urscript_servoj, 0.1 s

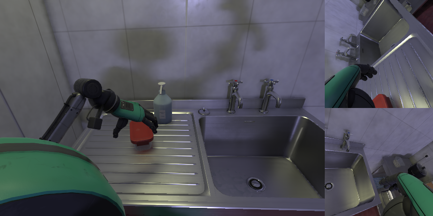R joints 122 1 -83 47 -100 90 -135, 589 28 444, 0 0 -100, 100 0 0, 96, tips 15 -12 123, 21 106 124, 4 106 125, -13 107 122, -28 104 102. L joints -22 43 58 123 73 -90 -43, 329 495 160, 15 26 -95, -86 51 1, 96, tips 15 19 120, 21 -112 120, 4 -113 122, -12 -113 118, -28 -109 99. Torso joints 319. Camera 87 69 508, 57 67 -47, 74 -67 -4
servoj([2.1376, 0.0228, -1.4418, 0.8160, -1.7536, 1.5701, -2.3575]) # right
rq_move(0) # right
set_thumb([0.015, -0.012, 0.123]) # right
set_index([0.021, 0.106, 0.124]) # right
set_middle([0.004, 0.106, 0.125]) # right
set_ring([-0.013, 0.107, 0.122]) # right
set_little([-0.028, 0.104, 0.102]) # right
servoj([-0.3768, 0.7555, 1.0038, 2.1527, 1.2709, -1.5622, -0.7444]) # left
rq_move(0) # left
set_thumb([0.015, 0.019, 0.120]) # left
set_index([0.021, -0.112, 0.120]) # left
set_middle([0.004, -0.113, 0.122]) # left
set_ring([-0.012, -0.113, 0.118]) # left
set_little([-0.028, -0.109, 0.099]) # left
set_torso([0.319])

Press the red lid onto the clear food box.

halt
